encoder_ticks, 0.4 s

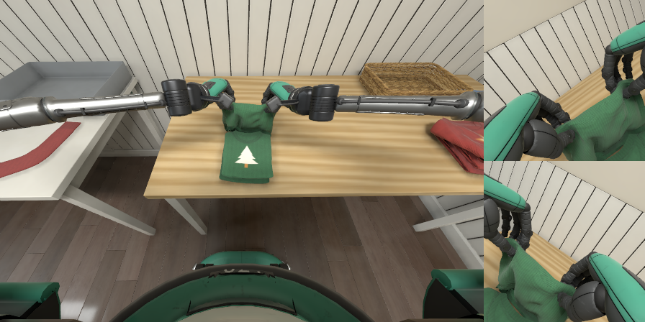R joints 103 52 -112 114 22 -37 92, 574 -82 161, 34 28 -90, 89 21 40, 2, tips 13 44 121, 19 60 125, 4 61 126, -12 62 120, -27 56 109. L joints 93 47 -99 110 25 -40 83, 583 42 165, 34 -28 -90, -88 25 -41, 1, tips 20 -43 123, 23 -60 126, 4 -58 126, -12 -53 120, -28 -52 109. Torso joints 257. Base. Head 0 49. Camera 124 0 500, 57 0 -82, 0 -100 0
3219,2636,774,3342,2296,1626,3094,2,13,44,121,19,60,125,4,61,126,-12,62,120,-27,56,109,3103,2578,917,3297,2333,1589,2989,1,20,-43,123,23,-60,126,4,-58,126,-12,-53,120,-28,-52,109,257,0,0,2048,2047,2602

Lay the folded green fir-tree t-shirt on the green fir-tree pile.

3209,2667,757,3415,2255,1589,3129,0,19,68,108,20,42,118,5,50,121,-12,62,120,-27,56,109,3073,2613,917,3372,2290,1551,3022,0,20,-72,107,20,-37,116,4,-46,121,-12,-53,120,-28,-52,109,257,0,0,2048,2047,2601
